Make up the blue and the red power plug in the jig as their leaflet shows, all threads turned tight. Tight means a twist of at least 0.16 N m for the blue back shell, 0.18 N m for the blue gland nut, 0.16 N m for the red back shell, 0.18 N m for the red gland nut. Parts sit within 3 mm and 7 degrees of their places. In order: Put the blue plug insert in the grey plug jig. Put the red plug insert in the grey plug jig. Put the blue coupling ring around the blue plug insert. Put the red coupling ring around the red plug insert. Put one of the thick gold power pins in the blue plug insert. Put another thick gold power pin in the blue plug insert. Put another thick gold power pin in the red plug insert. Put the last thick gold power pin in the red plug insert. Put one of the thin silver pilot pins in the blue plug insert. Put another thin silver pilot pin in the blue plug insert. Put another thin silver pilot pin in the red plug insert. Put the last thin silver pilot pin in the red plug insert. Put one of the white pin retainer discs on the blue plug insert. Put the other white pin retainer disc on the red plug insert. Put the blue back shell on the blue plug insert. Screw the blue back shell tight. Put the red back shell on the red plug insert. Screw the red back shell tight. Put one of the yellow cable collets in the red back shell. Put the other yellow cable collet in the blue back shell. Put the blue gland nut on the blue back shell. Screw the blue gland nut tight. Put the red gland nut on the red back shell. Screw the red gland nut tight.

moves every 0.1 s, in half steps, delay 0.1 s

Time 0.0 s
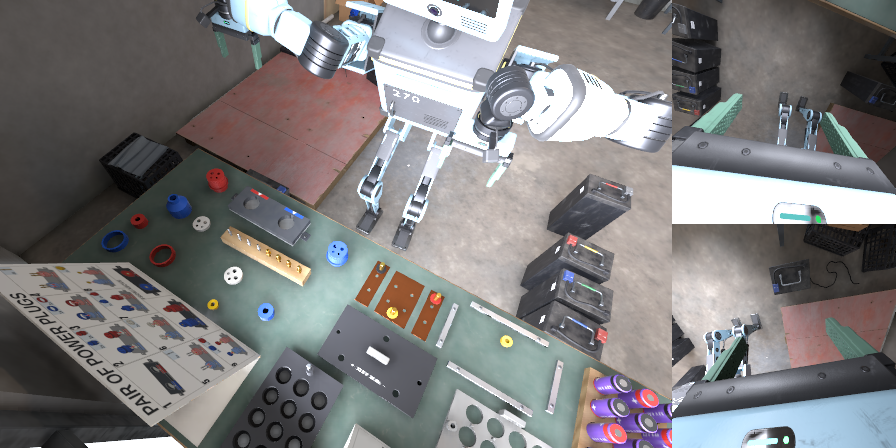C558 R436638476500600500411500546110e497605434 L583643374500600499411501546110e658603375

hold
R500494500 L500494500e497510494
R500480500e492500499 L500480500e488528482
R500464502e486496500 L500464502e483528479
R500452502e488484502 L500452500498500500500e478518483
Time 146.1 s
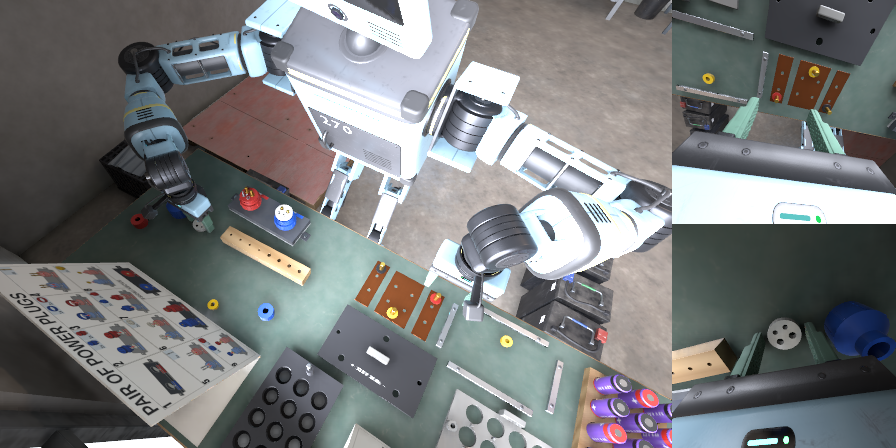C558 R416688364500600500414500552057e388621436 L561648303500600500414500551068e634609323

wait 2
R500500500500500500460
R500500500500500500460
R500500500500500500460
R500500500500500500490
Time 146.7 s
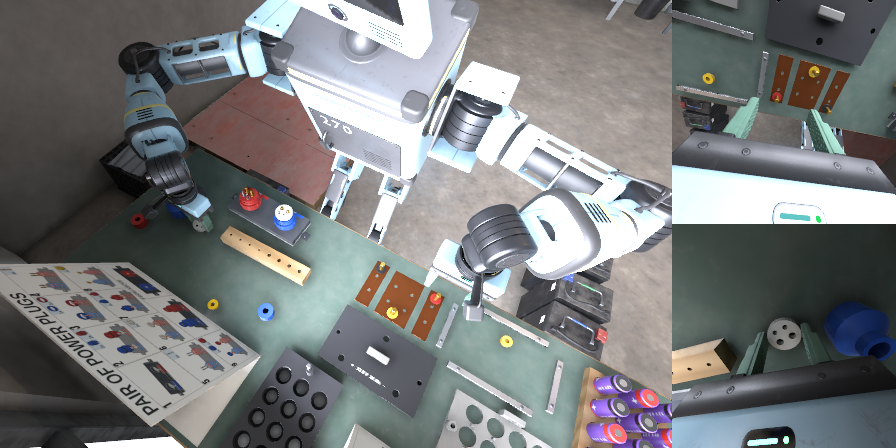C558 R416688364500600500414500552044e388621436 L561648303500600500414500551068e634609323

R500500500500500500490
R500500500500500500490
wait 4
R502470500500502500500e498482502
R508440503500504500500e498472502
R527414512500512500500e497464506
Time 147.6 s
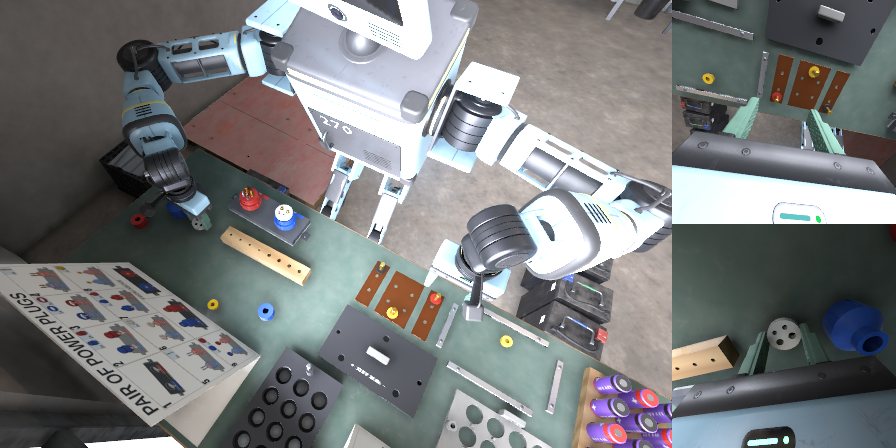C558 R417679365500600500416500554044e387618436 L561648303500600500414500551068e633609323

R547406523500520500500e497462506
R574416536500526500500e500466498
R595436545502530498500e501472490
R604456551502528498500
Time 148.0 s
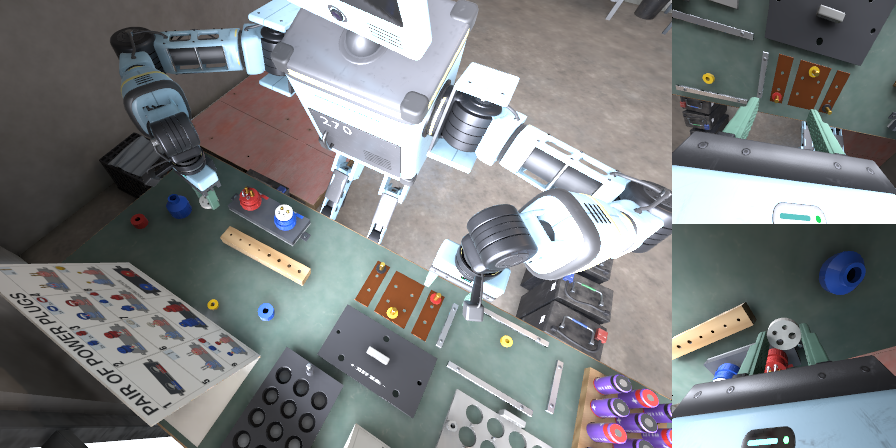C558 R431664372499600499426500568044e387611436 L561648303500600500414500551068e634609323

R602474550502524498500
R576504537502516498500
R546528520500508498500
R521534509
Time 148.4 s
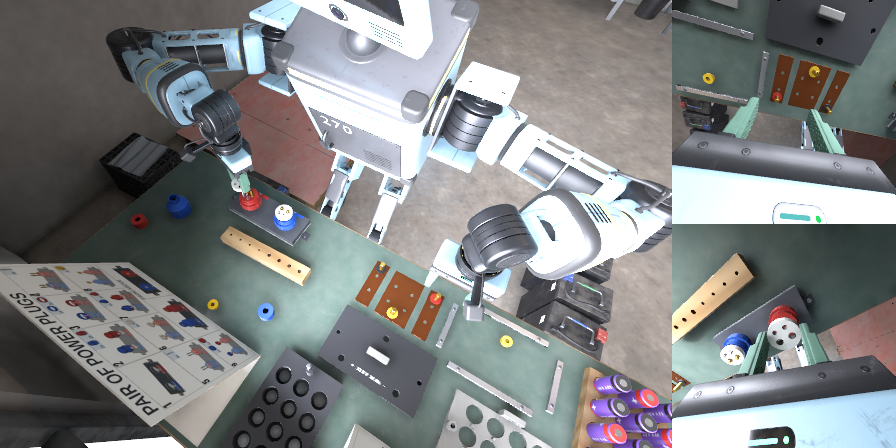C558 R447664380500600500435500576044e389610430 L561648303500600500414500551068e634609323

R506524503
R500512500
hold
R500502500
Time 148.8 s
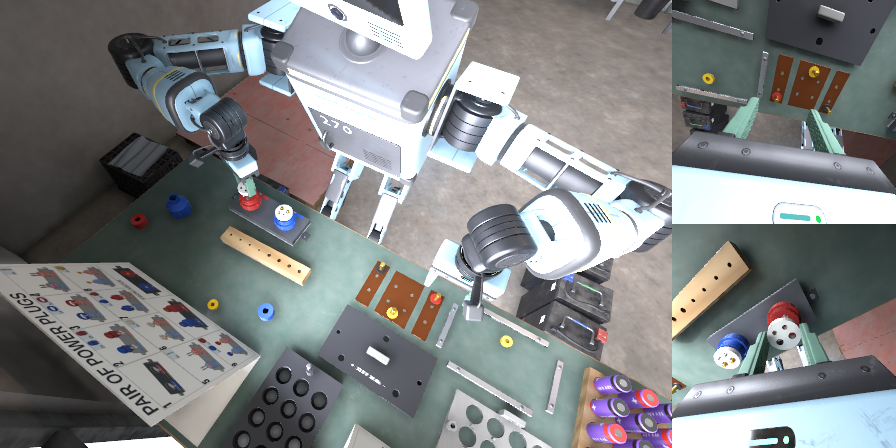C558 R448667380500600500435500576044e388612430 L561648303500600500414500551068e633609323

hold
hold
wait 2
R500504500
R500508500
